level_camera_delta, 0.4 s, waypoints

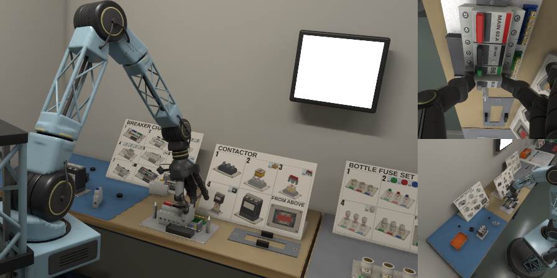R -12 588 1404, 26 96 -9, 36 -1 93, 38, tips 0 -31 175, 30 99 175, 0 30 177, -30 99 175. Base. Camera 680, 2 23 97, 99 -11 0

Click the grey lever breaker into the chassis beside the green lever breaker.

R500515500500500500485t500535485i500500500m500449473r500500500 B500500500
